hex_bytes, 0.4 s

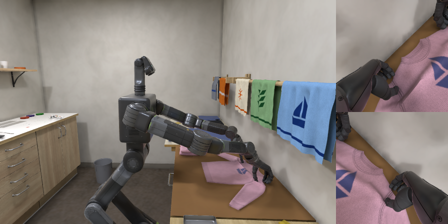R 507 574 1035, 0 100 0, 99 0 11, 30, tips 15 25 124, 21 70 125, 4 71 126, -13 70 122, -28 72 109. L 522 574 1279, 0 100 0, -97 0 23, 31, tips 15 -24 124, 21 -70 125, 4 -70 126, -12 -70 122, -28 -72 109. Base. Camera 1390, 0 18 98, 100 1 0

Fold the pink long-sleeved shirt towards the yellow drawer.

800800800800800800FA180E9377B38007777DC8007BC7E87FE7B78018007BF8008018047FD800800800F738186BE7B47FF8B17D680084C7E180084E8007FF844800800800800
